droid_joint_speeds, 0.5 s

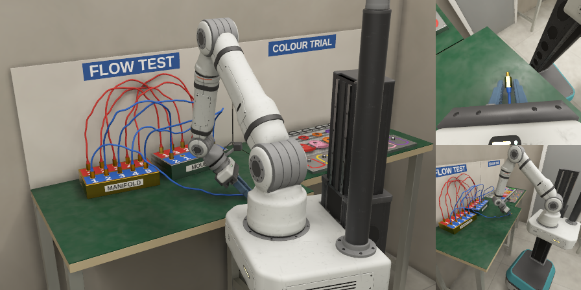R joints 77 44 122 -46 51 -16, 19 -370 816, -63 23 -74, 34 94 0, 21. Torso joints 501. Base. Camera 451 1033 1532, -22 -91 -35, -97 24 -2

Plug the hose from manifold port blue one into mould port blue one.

[0.00, -0.01, 0.00, 0.00, 0.00, 0.00, 1.00, 0.000, 0.000, 0.000, 0.000]
